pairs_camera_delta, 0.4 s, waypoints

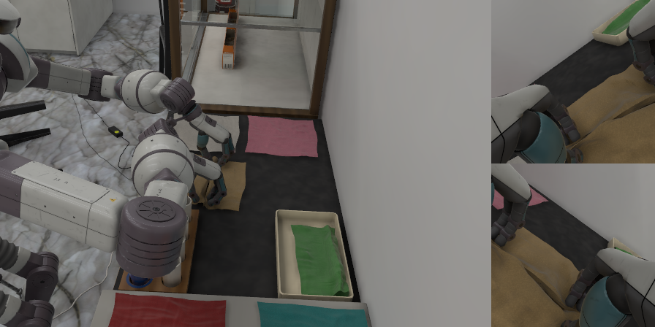R -119 100 1404, -3 81 59, 100 -1 6, 21, tips 22 31 153, 30 71 153, 6 74 154. L -101 -8 1557, -3 82 58, -100 -7 6, 11, tips 22 -43 152, 29 -74 153, 6 -75 154. Base. Camera 927, 5 -81 -58

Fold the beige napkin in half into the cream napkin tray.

R: position x=+0 y=+2 z=+1 rotation rx=-0.1 ry=+0.0 rz=+0.0 grip=-12 thumb thumb_x=+0 thumb_y=+6 thumb_z=-1 index index_x=+0 index_y=-5 index_z=-1 middle middle_x=+0 middle_y=-5 middle_z=+0 | L: position x=+0 y=+0 z=+0 grip=+2 thumb thumb_x=+0 thumb_y=+2 thumb_z=+1 index index_x=+0 index_y=-1 index_z=+1 middle middle_x=+0 middle_y=+0 middle_z=+0 | base forward=+0 left=+0 turn_left=+0.0
